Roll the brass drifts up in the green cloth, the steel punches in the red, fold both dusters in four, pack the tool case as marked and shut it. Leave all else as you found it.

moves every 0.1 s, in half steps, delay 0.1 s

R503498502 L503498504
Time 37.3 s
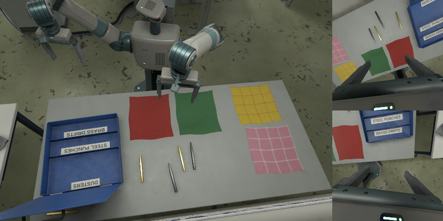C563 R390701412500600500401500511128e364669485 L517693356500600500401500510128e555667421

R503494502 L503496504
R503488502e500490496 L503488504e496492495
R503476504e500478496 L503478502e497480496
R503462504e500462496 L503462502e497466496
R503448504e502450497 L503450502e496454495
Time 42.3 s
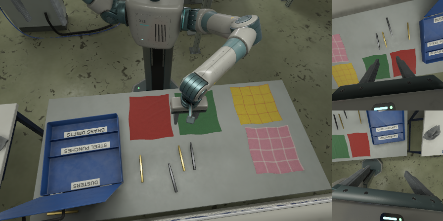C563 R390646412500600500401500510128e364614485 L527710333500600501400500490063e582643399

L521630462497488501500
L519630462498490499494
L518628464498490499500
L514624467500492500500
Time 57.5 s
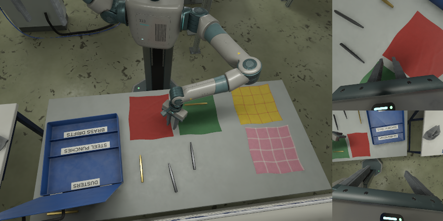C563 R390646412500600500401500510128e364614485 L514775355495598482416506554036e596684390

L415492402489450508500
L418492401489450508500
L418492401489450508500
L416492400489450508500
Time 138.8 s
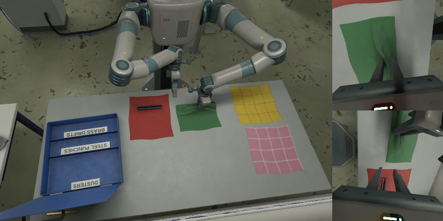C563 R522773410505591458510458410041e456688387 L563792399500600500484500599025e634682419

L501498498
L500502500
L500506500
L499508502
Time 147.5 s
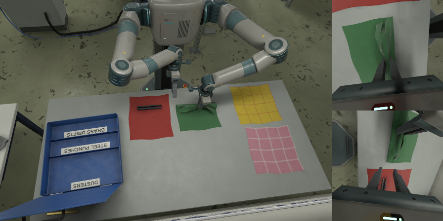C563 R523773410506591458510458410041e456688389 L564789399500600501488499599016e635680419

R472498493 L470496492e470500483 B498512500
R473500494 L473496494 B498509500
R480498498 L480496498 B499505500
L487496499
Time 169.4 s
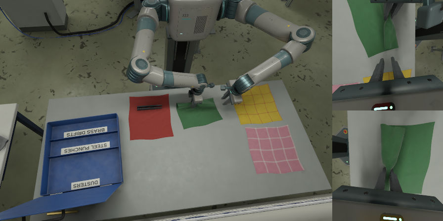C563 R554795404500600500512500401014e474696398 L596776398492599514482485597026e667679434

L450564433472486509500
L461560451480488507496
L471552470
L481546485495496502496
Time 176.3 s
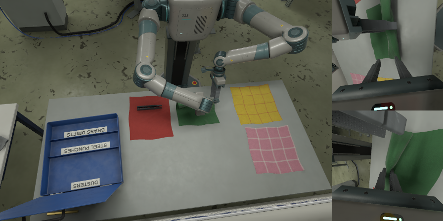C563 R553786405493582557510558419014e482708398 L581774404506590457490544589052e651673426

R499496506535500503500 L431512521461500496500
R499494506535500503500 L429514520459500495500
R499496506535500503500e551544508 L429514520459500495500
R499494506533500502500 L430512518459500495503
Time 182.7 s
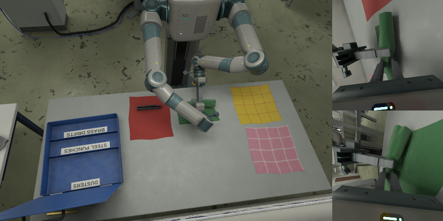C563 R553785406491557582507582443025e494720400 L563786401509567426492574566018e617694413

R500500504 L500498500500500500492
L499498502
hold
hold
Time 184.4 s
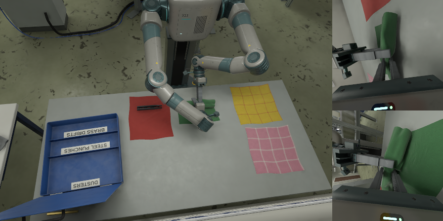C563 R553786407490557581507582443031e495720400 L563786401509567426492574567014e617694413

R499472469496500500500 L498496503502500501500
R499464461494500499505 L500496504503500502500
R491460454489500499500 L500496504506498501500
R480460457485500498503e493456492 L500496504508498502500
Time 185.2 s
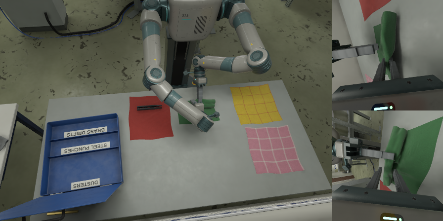C563 R547777396491569571508572431042e485707398 L563786401508573432491568572014e620691414

R427476496453500494500 L500498504521500503500
R436480499454500493500 L499500506525500505500
R457486503456500493500e406444516 L501502507532500504500
R473492503460500494500e432450515 L502502508538500505500
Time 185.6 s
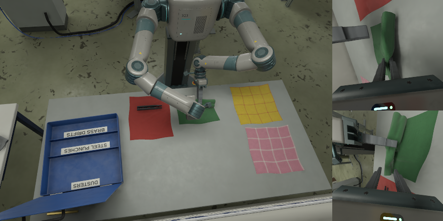C563 R536774395493585552510552415045e466697399 L563786401508581441490559580014e626687415

R489496503462500495500e452460512 L501502507544500507500
R495498502463500496503e462470511 L500502509546500507500
R496498503463500496500 L498500508548500508500
R498498503463500496500 L498500508548500508500
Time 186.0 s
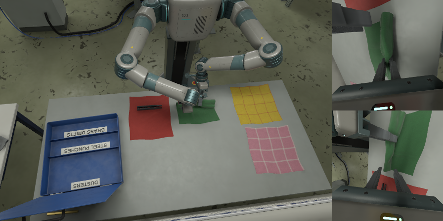C563 R534773395496594533511534406048e458691401 L563787402506592461489539591014e632683417

R497498505463500496500 L497496510548500508500
R500498504463500496500 L497496510548500508500
R500498504464500494500e478474511 L499494511548500508500e520510505
R500498504463500496503 L500496509546500507500e517518503
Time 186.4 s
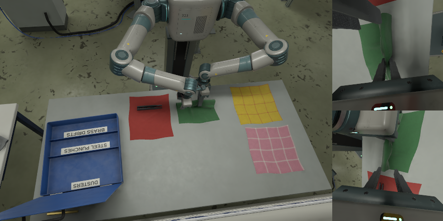C563 R533774395498599514512514402048e454687403 L563788403502599486488514598014e637682418

R500498504462500495500 L500494509546500507500
R501498507462500495500 L497494510546500507500
R502498505462500495500 L497494510548500508500
R502496505463500496500 L499494511548500508500
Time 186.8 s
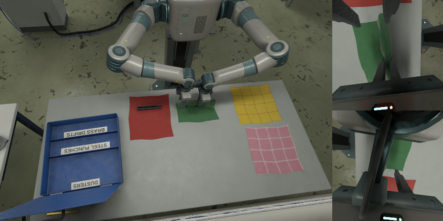C563 R533774396500600494512494401051e452683404 L563787404499599511488489599014e638687418

R504496505463498496500 L499492511548500508500
R506496506463498496504 L500492509548500508500
R506496506463498496500 L499492511549500507500e470556488
R509498509462500495503 L500492509547500506500
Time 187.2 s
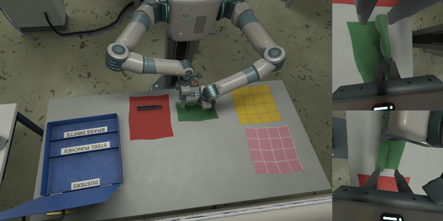C563 R534773396503597475512475404055e452682404 L563787405495593536488464592014e637696417

R522502522459500495500 L497490510546500507500
R541508534456500493500 L498490508544500507500
R561512543453500494500 L500490509543500508500
R570514546453500494503 L502492508542500507500
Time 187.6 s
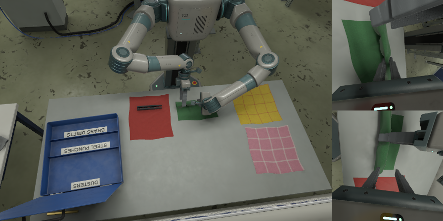C563 R537774399505589455511455412056e462686401 L562786406493581558490442581014e631704416

R575514546451500493500 L501492507542500507500
R574514548454500493500e672574484 L501492507540500506500
R563510542458498493500 L499494506535500503500
R549508534469500494500 L499494506528502504500
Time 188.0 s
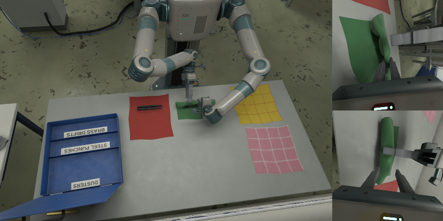C563 R548777405507575434509434425059e487697397 L563785407490566574492425566014e624713415

R532504525480500495500 L500494504517502503500
R517502514489500499500
L499496502504500500500
hold
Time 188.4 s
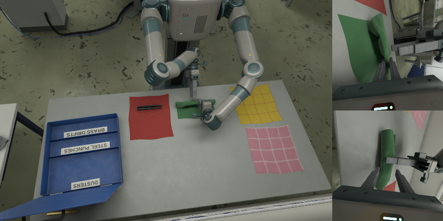C563 R553778408509567426508426433059e497702398 L563785407490559580494419558014e621716415

hold
R499498502
hold
R499504493
R501512482
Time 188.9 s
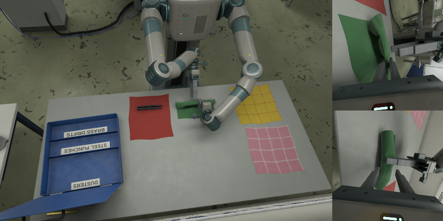C563 R553778408509567426508426434059e497702398 L562785407490558581493419558014e620716415

R502522471
R502528467
R502530467
R503528470500500500493
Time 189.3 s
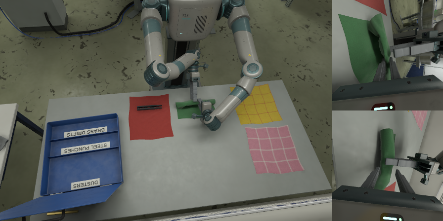C563 R554781404509567426508426434059e495703398 L562785407490558581493419558014e620716415

R503522474
R503516479500500500485
hold
R501502494
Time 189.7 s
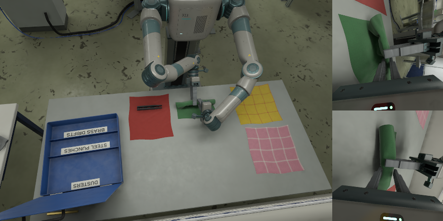C563 R554785400508567426508426434042e492704398 L562785407490558581493419558014e620716415

R501498498
hold
hold
R501498503498500499490
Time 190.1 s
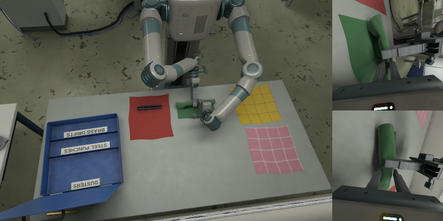C563 R554785399509567426508426434042e492704398 L562785407490558581493419558014e620716415

Re498494499
R499498502
R499498502500500500497 L500496504
hold
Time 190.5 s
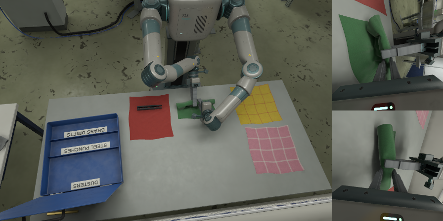C563 R554785399509567426508425434031e492704398 L562785407490558581493419558014e620716415

hold
hold
R500496500500500500490
hold
hold
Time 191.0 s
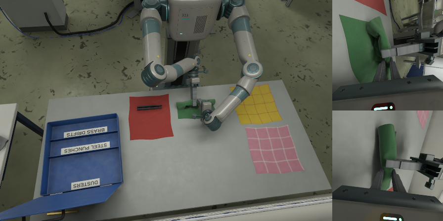C563 R554785399509567426509426434028e492704398 L562785407490558581493418557015e620716415

R501498498499500497490
R501498498499500497490
hold
R500498500500502500500
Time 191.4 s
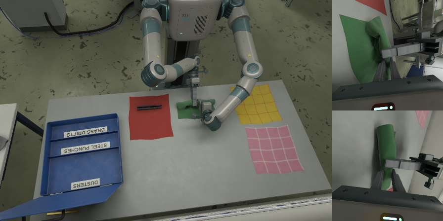C563 R554785399510567426508425434027e492704398 L562785407490558581493419558015e620716415

hold
hold
hold
hold
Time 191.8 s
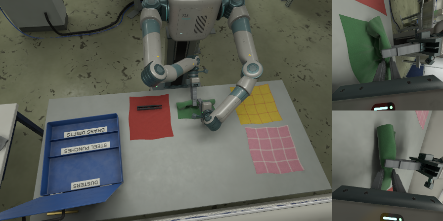C563 R554785399509567426508425434027e492704398 L563785407490558581493418557015e620716415

L501496503500500500500
hold
R500500500
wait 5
L500498504500500500510
hold
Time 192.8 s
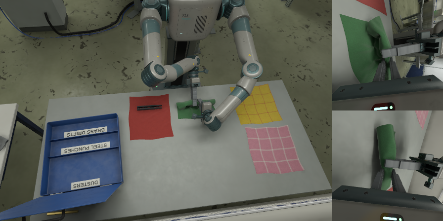C563 R554785399509567426508425434026e492704398 L563785407490558581493418557025e620716415

R499498502500500500490 L501498503
R499498502500500500490 L501498503500500500495
R499498502500500500490
hold
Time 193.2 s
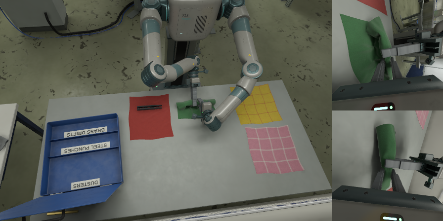C563 R554785399509567426508426434025e492704398 L563785407490558581492419557021e620716415

L500496504500500500503
hold
L500496504500500500504
hold
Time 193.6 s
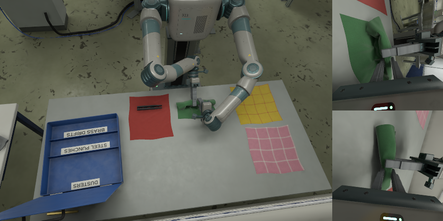C563 R554785399509567426508426434025e492704398 L563785407490558581492419557029e620716415

L499498502500500500503
hold
R501496503
hold
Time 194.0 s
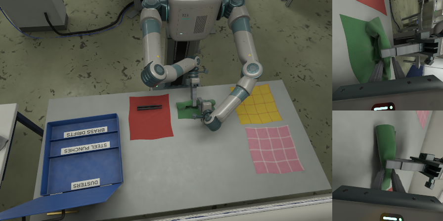C563 R554785399509567426508426434025e492704398 L563785407490558581492418557032e620716415

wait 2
L502492497499502502500
R500498504503500499500 L504486489497502501503
R502498505 L507476474
R502500505504500500500 L513468464493502501503
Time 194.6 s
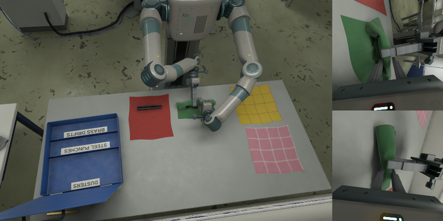C563 R554785399509568427508426433025e492704398 L563783405490558581493419558035e619716415

R501500507507500499500 L523464463488502500500
R501500507511500501500 L539462467480502498503
R501500507515500502500 L556466481470500497500e574432507
R502500505518500501500 L569470495462500495500
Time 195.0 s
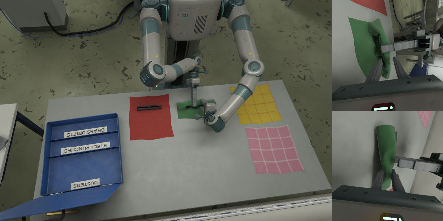C563 R554786400508571430509430429025e490703398 L568778400491565576493424564041e623710414

R502498505520500502500 L577472506455500495500
R502500505520500502500 L578474512453500494505
R499498506524500502500 L568478513453500494500
R499500506529500502500 L554482514455500495500
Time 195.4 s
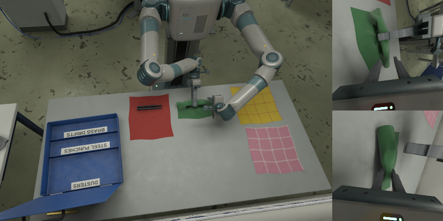C563 R555786400507578438510438422025e486700397 L579775400493581558491442581046e642697419

R499500506535500503500 L534488512459500495500e573446534
R497502505539500504500 L520494509461500496500e555454528
R498502508544500504500 L510496508463500497500e543456526
R498502508545500505500 L504498505463500496503e534466521
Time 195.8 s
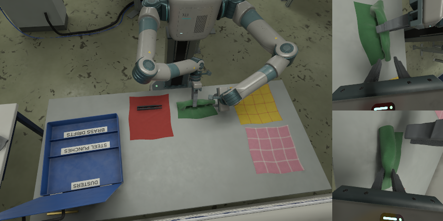C563 R554787401505589455511455412025e480696398 L584774401495592539490461591046e653688424

R500500509548500504500 L502498505463500496500
R500498509548500504500 L501498503463500496500
R500498512548500504500 L500498504463500496500
R500498512545500505500 L500500504463500496500e521472516
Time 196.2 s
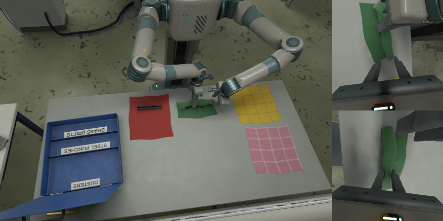C563 R554788402502598479512479403025e475694398 L584774402497598520489480597049e658684427

R500496509545500505500 L500498504463500496500
R500496509547500506500 L500498504463500496503
R500494509548500504500e503518499 L499498506463500496500
R500494509548502504500 L497498505463500496500
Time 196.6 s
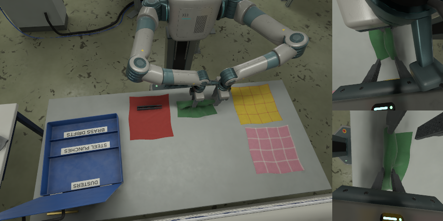C563 R554788403499600504513504401025e474696398 L584774402500600501489499599052e660679429

R500492509548502504500 L497496505463500496500
R500494512547500506500 L495496504463500497500
R499492511547500506500 L495496504463500497500
R500492509545500505500 L495496504463500496503e492492498
